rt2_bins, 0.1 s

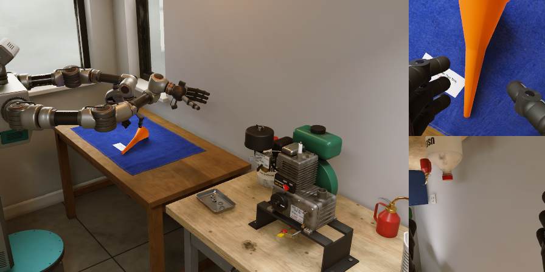R 830 -537 374, 64 -69 -34, 74 68 0, 126, tips 0 -75 145, 23 74 147, 0 74 147, -23 74 147. L 676 -64 133, 12 9 -99, 62 -79 1, 59, tips 0 41 145, 23 -36 146, 0 -36 146, -23 -36 146. Base. Camera -222 -2230 1060, 49 78 -40, 85 -53 0

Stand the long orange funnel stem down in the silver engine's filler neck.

0 128 128 128 128 128 128 0 128 128 128 128 128 128 128 128 128 128 128 128 128 129 123 128 128 128 133 128 125 128 128 127 128 128 127 128 128 127 128 128 128 128
